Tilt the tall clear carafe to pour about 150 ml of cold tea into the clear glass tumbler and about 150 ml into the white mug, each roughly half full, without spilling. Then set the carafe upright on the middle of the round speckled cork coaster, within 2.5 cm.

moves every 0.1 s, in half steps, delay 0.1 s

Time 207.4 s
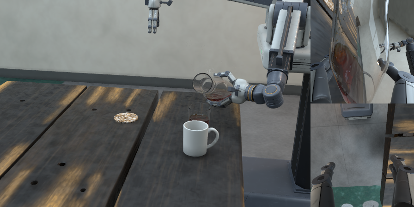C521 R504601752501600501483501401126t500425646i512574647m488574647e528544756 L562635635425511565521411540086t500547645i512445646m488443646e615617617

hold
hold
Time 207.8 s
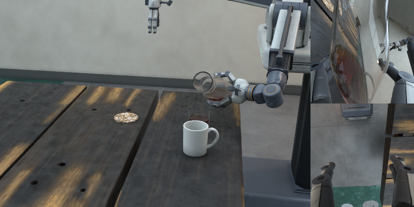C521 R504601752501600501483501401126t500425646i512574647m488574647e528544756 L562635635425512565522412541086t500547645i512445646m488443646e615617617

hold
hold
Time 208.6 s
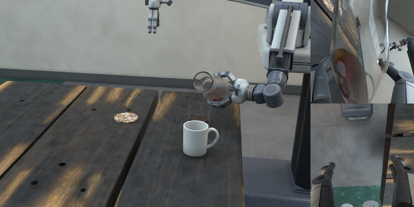C521 R504601752501600501483501401126t500425646i512574647m488574647e528544756 L562635634424512564522412543086t500547645i512445646m488443646e616616617

L516484474483494509500
L518482466479494511500
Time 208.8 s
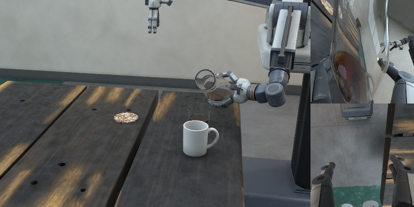C521 R504601752501600501483501401126t500425646i512574647m488574647e528544756 L563634632423513563524415547086t500547645i512445646m488443646e617615616

L522480460477492512500
L524480452472490511500
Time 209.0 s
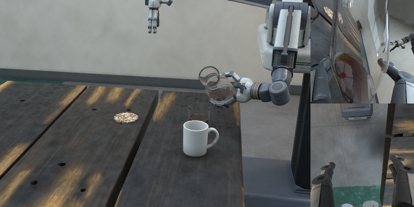C521 R504601752501600501483501401126t500425646i512574647m488574647e528544756 L565633628421515560526420554086t500547645i512445646m488443646e619614614

L528480447469490512500
L527480444469490512500
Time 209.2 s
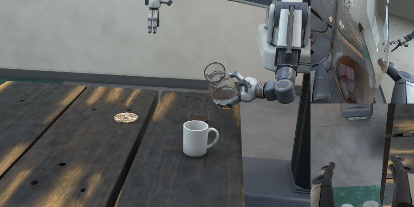C521 R504601752501600501483501401126t500425646i512574647m488574647e528544757 L568631621418517554527429565086t500548645i512445646m488443646e624610611

L527484444469488512500
L525484443469488512500
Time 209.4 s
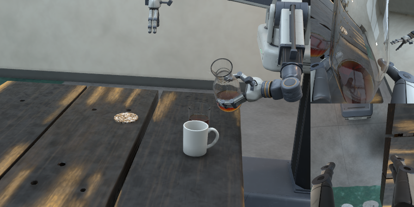C521 R504601752501600501483501401126t500425646i512574647m488574647e528544757 L570630617416519550528436571086t500548645i512445646m488443646e626609609

L525484443468488511500
L523486442469488509500
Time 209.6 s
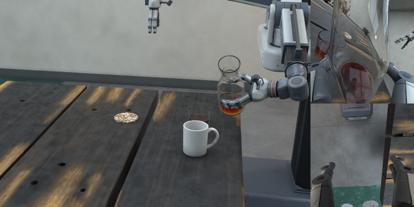C521 R504601752501600501483501401126t500425646i512574647m488574647e528544757 L572629610413520544527446579086t500548645i512445646m488443646e629608607

L522486441469488509500
L519486441467488508500
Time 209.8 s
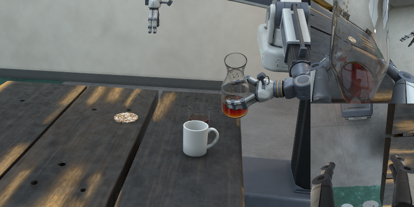C521 R504601752501600501483501401126t500425646i512574647m488574647e528544756 L574628603410522538526457586086t500548645i512445646m488443646e633606605

L517488440468488506500
L515488441468486506500
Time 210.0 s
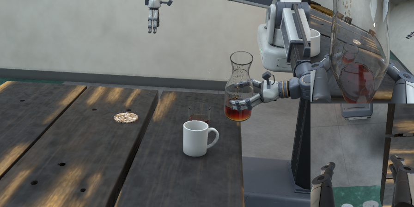C521 R504601752501600501483501401126t500425646i512574647m488574647e528544756 L576627597408523531523468592086t500548645i512445646m488443646e635605602

L512488442468486506500
L507490441466488505500
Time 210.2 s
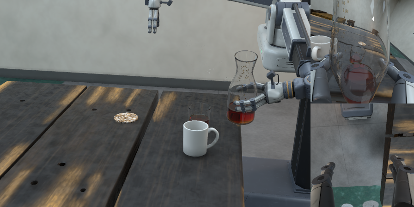C521 R504601752501600501483501401126t500425646i512574647m488574647e528544756 L578626590406524524519480596086t500548645i512445646m488443646e637605600

L506492440467488504500
L503492441467486504500
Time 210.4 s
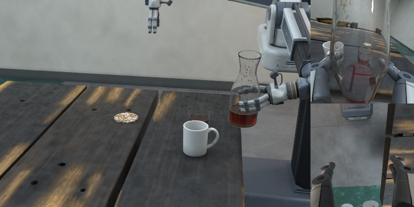C521 R504601752501600501483501401126t500425646i512574647m488574647e528544757 L578626581404524515514495599086t500548645i512446646m488443646e639604596

L500492442467486504500
L497492442466486503500
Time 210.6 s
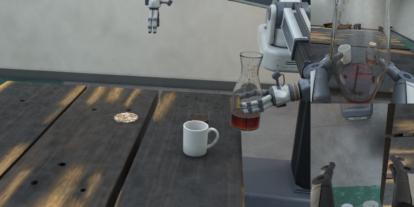C521 R504601752501600501483501401126t500425646i512574647m488574647e528544756 L578626576403524509510504599086t500548645i512446646m488444646e639604595

L493494442467488501500
L490494443468488499500
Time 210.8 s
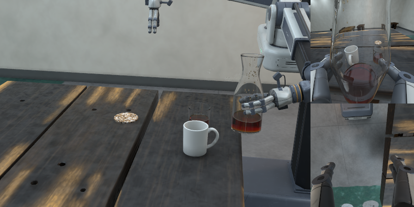C521 R504601752501600501483501401126t500425646i512574647m488574647e528544757 L578626569403524501505517598086t500549645i512446646m488444646e639604593

L488496442468486499500
L485498444466486498500
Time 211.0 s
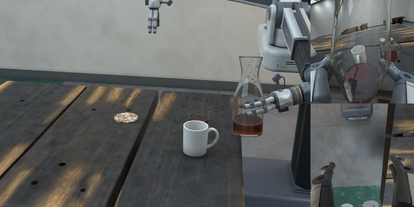C521 R504601752501600501483501401126t500425646i512574647m488574647e528544757 L576626561403523492500531595086t500549645i512447646m488445646e637605590

L480498444466486498500t500474497i500519500m500523500
L478498444466488498500
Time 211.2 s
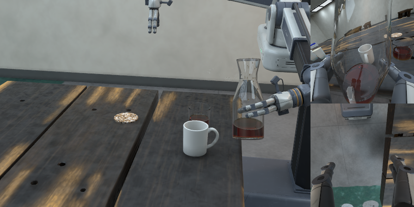C521 R504601752501600501483501401126t500425646i512574647m488574647e528544757 L575626556403522487497540592086t500550645i512447646m488445646e636606589

L478498444466488498500
L475500445467488496500
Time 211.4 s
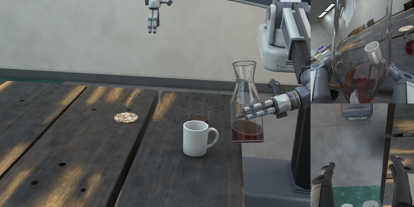C521 R504601752501600501483501401126t500425646i512574647m488574647e528544757 L572626549404521480493551586086t500550645i512447646m488445646e633607586

L471502447468486495500
L468502448466486494500
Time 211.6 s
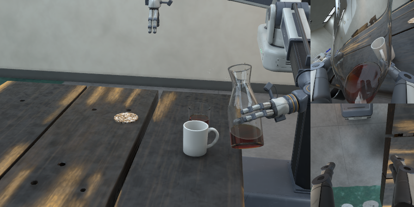C521 R504601752501600501483501401126t500425646i512574647m488574647e528544757 L569627541406519472489564576086t500550645i512448646m488445646e628609583

L468502448466488494500
L468504448466488494500
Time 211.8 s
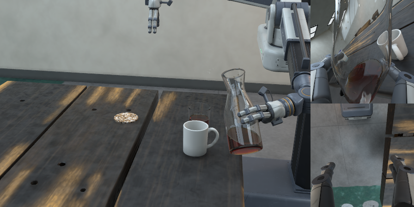C521 R504601752501600501483501401126t500425646i512574647m488574647e528544757 L566628537407517466488571570086t500550645i512448646m488445646e626610582

L467504450467488492500
L469504455470488491500
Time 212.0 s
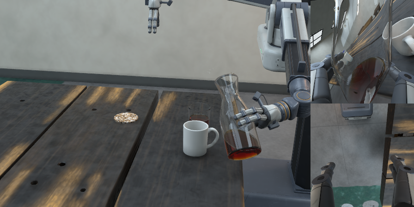C521 R504601752501600501483501401126t500425646i512574647m488574647e528544757 L561629529410514459486581557087t500550645i512448646m488446646e620614578

L471504459472490492500
L476504467474492493500
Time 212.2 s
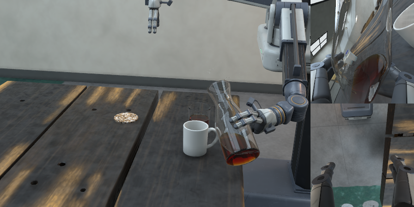C521 R504601752501600501483501401126t500425646i512574647m488574647e528544757 L559630525412513455487585550087t500551645i512448646m488446646e618615577

L480502471478494494500
L486500480484494495500
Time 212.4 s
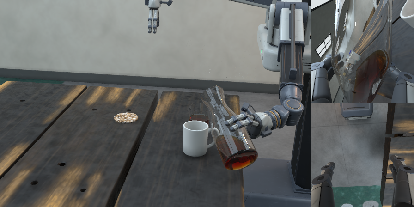C521 R504601752501600501483501401126t500425646i512574647m488574647e528544757 L556631521413510451487590541087t500551645i512448646m488446646e614617575

L489498487489496496500
hold
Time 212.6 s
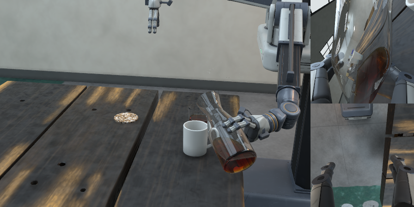C521 R504601752501600501483501401126t500425646i512574647m488574647e528544757 L554632518415508448488593534087t500551645i512448646m488446646e611619573

L500492500
hold
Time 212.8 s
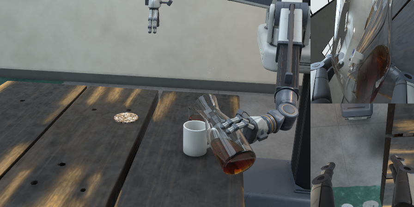C521 R504601752501600501483501401126t500425646i512574647m488574647e528544757 L553632517415508448489594533087t500551645i512448647m488446646e611619573

hold
hold
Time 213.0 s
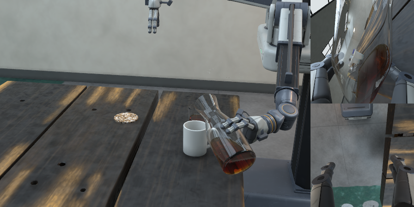C521 R504601752501600501483501401126t500425646i512574647m488574647e528544757 L553632517415508448489594533087t500551645i512448647m488446646e611619573

hold
hold
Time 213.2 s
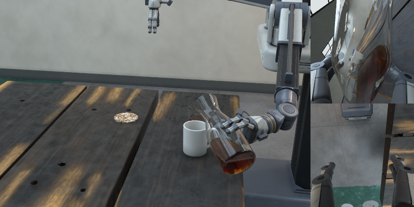C521 R504601752501600501483501401126t500425646i512574647m488574647e528544757 L553632517415508448489594533087t500551645i512448647m488446646e611619573

L503490502
hold
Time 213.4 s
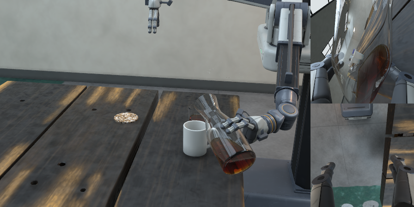C521 R504601752501600501483501401126t500425646i512574647m488574647e528544757 L553632517415508448489594533087t500551645i512448647m488446646e611619573

hold
hold
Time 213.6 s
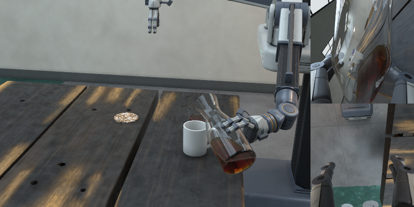C521 R504601752501600501483501401126t500425646i512574647m488574647e528544757 L553632517415508448489594533087t500551645i512448647m488446646e611619573

L498496496496498500500
L492498490490496497500
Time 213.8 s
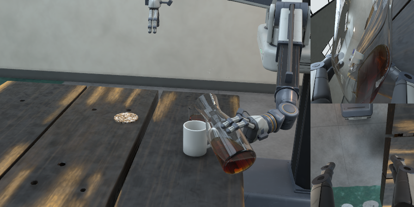C521 R504601752501600501483501401126t500425646i512574647m488574647e528544757 L553632517415508448489594533087t500551645i512448647m488446646e611619573

L488502486489496496500
L487502483487496494500
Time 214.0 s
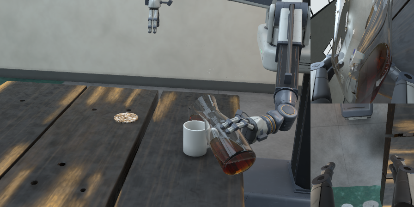C521 R504601752501600501483501401126t500425646i512574647m488574647e528544757 L552632515416507446490595529087t500551645i512448647m488446646e609620572

L493496489487498494500
L498488499485500493500
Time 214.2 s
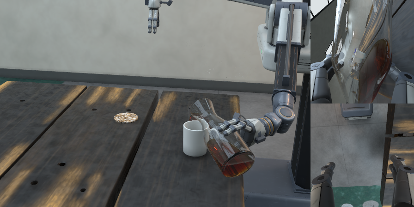C521 R504601752501600501483501401126t500425646i512574647m488574647e528544757 L551633514417506445491596525087t500551645i512448647m488446646e608621571

L502480504483500494500
L502476504483500494500
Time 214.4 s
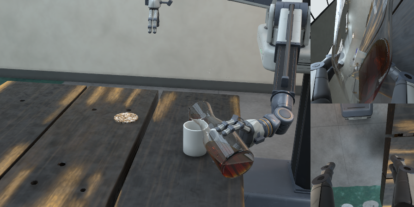C521 R504601752501600501483501401126t500425646i512574647m488574647e528544757 L550633513417505445493598520087t500551645i512448647m488446646e607621570

L501472503483500494500t500471497i500521499m500525499
L500470504483500494500
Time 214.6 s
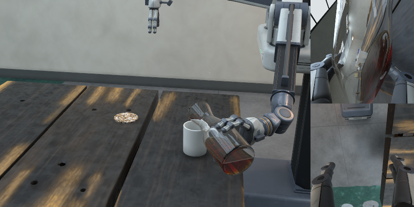C521 R504601752501600501483501401126t500425646i512574647m488574647e528544757 L550631513417503444495599512086t500551645i512449647m488446646e607620571

L501472505487500494500
L501476505489500496500
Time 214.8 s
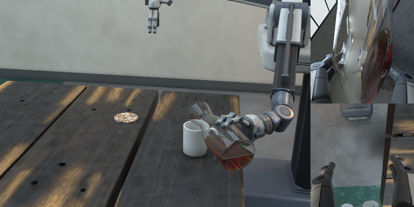C521 R504601752501600501483501401126t500425646i512574647m488574647e528544757 L550629514417502444497600507086t500552645i512449646m488447646e607619571

L502480504490500497500
L501482503492500498500
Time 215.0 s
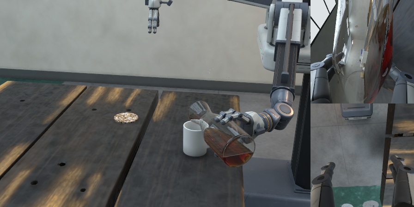C521 R504601752501600501483501401126t500425646i512574647m488574647e528544757 L550627514417501444499600503086t500552645i512449646m488447646e607618572

L502484504494500499500
L501486505494500499500
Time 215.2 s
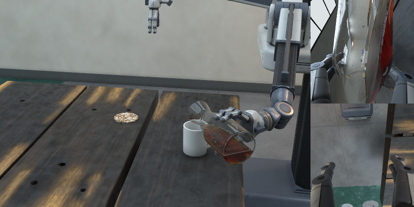C521 R504601752501600501483501401126t500425646i512574647m488574647e528544757 L550625514417500444500600500086t500552645i512449646m488447646e607617572

L502488504497500498500
L501488503497500498500
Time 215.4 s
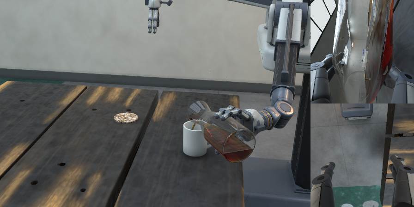C521 R504601752501600501483501401126t500425646i512574647m488574647e528544757 L550625514417499444500600498086t500552645i512449646m488447646e607617572

L501488503497500498500
L501488503497500498500
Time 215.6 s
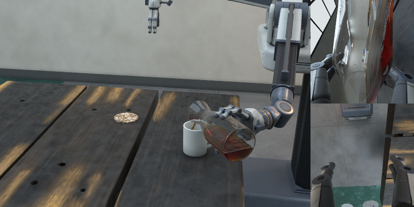C521 R504601752501600501483501401126t500425646i512574647m488574647e528544757 L550624514417499444501600497086t500552645i512450646m488447646e607617572

L502488504497500498500
L502486504
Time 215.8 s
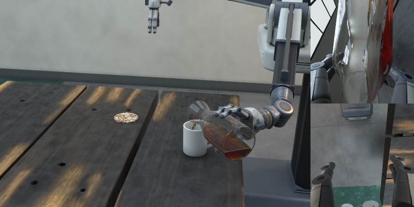C521 R504601752501600501483501401126t500425646i512574647m488574647e528544757 L550624514417499444502600496086t500552645i512449646m488447646e607617572

L501486503496500500500
L501488503
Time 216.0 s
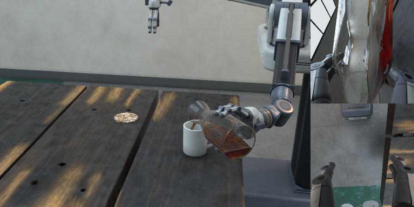C521 R504601752501600501483501401126t500425646i512574647m488574647e528544757 L550623515417499444502600495086t500552645i512449646m488447646e607616572

L500490504497500498500
L502488504497500498500
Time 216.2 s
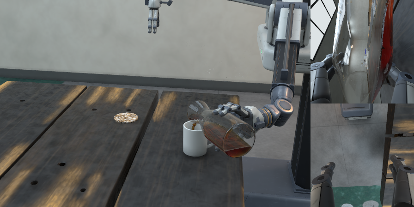C521 R504601752501600501483501401126t500425646i512574647m488574647e528544757 L550622515417498444502600493086t500552645i512449646m488447646e607616573

L502488504
L502488504497500498500
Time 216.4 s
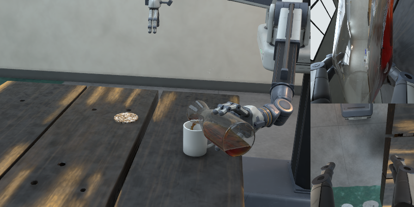C521 R504601752501600501483501401126t500425646i512574647m488574647e528544757 L550622515417498444503600492086t500552645i512449646m488447646e607616573

L501488503
L501488503496500500500
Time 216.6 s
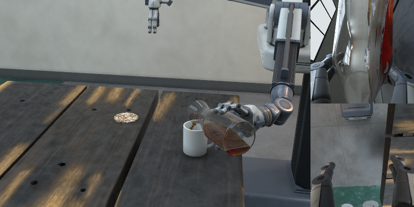C521 R504601752501600501483501401126t500425646i512574647m488574647e528544757 L550621515417498444504599490086t500552645i512449646m488447646e607615573

L501488505
L501488505497500498500
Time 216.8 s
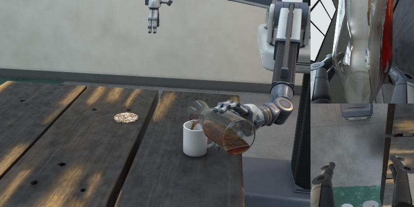C521 R504601752501600501483501401126t500425646i512574647m488574647e528544757 L550621515417497444504599489086t500552645i512449646m488447646e607615573

L501488503497500498500
L501488503497500498500
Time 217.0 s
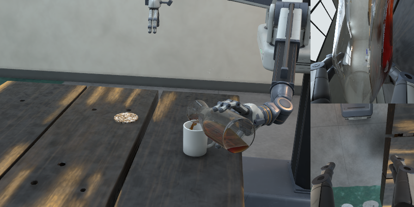C521 R504601752501600501483501401126t500425646i512574647m488574647e528544757 L550620516417497444504599488086t500552645i512449646m488447646e607615573

L501488503
L501488505497500498500
